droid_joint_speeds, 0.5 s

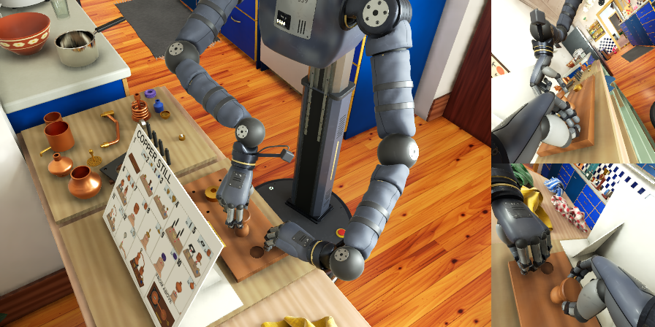R joints 63 -3 -95 76 29 -66 72, 510 162 892, 0 1 -100, 94 35 0, 38, tips 13 17 124, 24 70 125, 5 70 125, -10 42 56, -22 41 51. L joints 24 32 -13 54 101 -93 -106, 478 265 843, 1 -50 -87, 0 87 -50, 2, tips 15 -40 123, 21 -56 125, 4 -56 126, -12 -57 122, -27 -59 109. Torso joints 796. Base. Camera 1017 637 1758, -53 -48 -70, -67 74 0

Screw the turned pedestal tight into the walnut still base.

[0.06, 0.04, -0.05, 0.06, 0.06, 0.07, -0.05, 0.75, -0.007, -0.055, 0.017, 0.004, 0.028, 0.008, 0.000, 0.024, 0.012, 0.000, 0.000, 0.000, 0.000, 0.000, 0.000, -0.01, 0.00, 0.00, 0.01, 0.00, 0.01, 0.01, 0.74, 0.000, -0.002, 0.001, 0.000, 0.000, 0.000, 0.000, 0.000, 0.000, 0.000, 0.000, 0.000, 0.000, 0.000, 0.000, 0.000, 0.000, 0.000, 0.000]
